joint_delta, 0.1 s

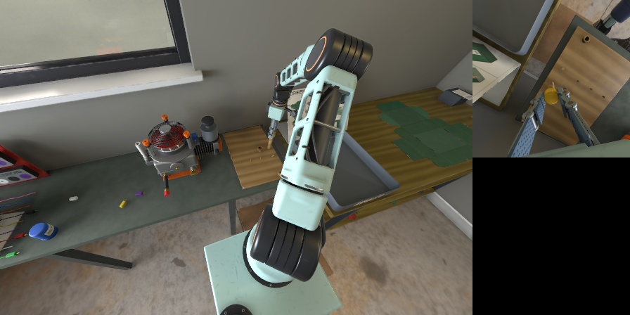R joints 42 51 20 82 -20 51 -60, 538 -282 911, 0 0 -100, -70 71 0, 31. Torso joints 410. Base. Camera -9 110 1538, 57 -20 -79, -33 -94 0

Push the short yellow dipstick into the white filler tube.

R503480505499507521496469 B500500500
